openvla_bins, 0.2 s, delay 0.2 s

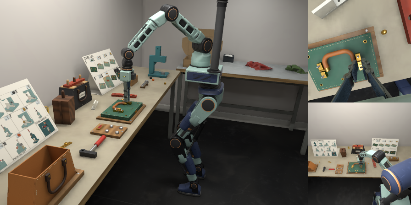R -171 -27 1675, -4 93 35, 26 -33 91, 15. Base. Camera 638, 4 -94 -35

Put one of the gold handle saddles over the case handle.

128 128 128 128 128 128 55 128 128 128
